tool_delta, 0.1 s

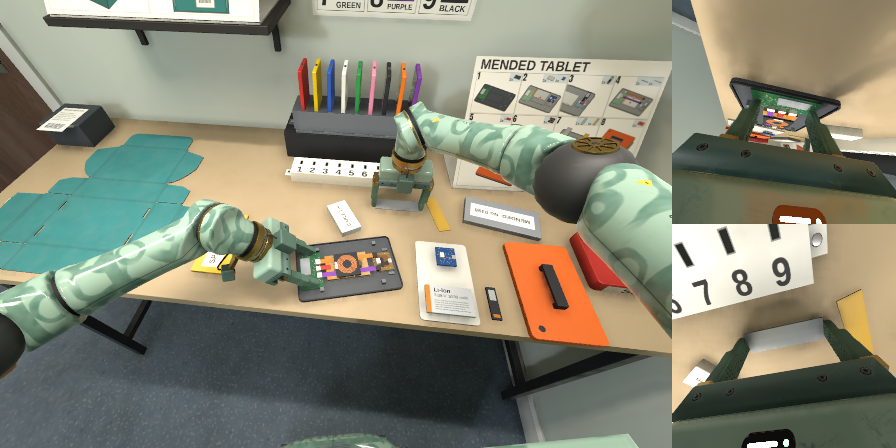R 151 524 484, 0 100 0, 99 0 -12, 103. L -53 514 300, 66 74 10, -14 0 99, 64. Base. Head -4 52. Camera 536, 0 78 62, 100 0 0

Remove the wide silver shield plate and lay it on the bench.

R501499501500500500507 L509499509500502500500 E500500
